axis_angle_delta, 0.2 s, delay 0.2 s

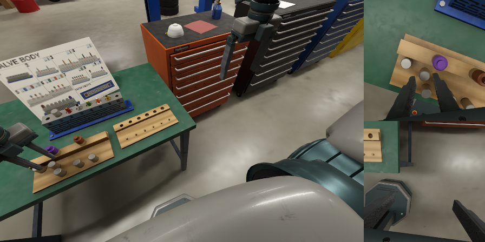R 454 -396 288, 0 0 -100, 0 -100 0, 128. L 492 380 77, 0 0 -100, 57 -82 0, 38. Base. Camera 122 -28 583, 55 -23 -80, -39 -92 0

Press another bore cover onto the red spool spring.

right position: 0.0 0.0 0.0; rotation: 1.00 -0.01 0.03 0.1
left position: 0.0 0.0 -2.5; rotation: -0.55 -0.80 0.23 0.1
base: 0.0 0.0 0.0
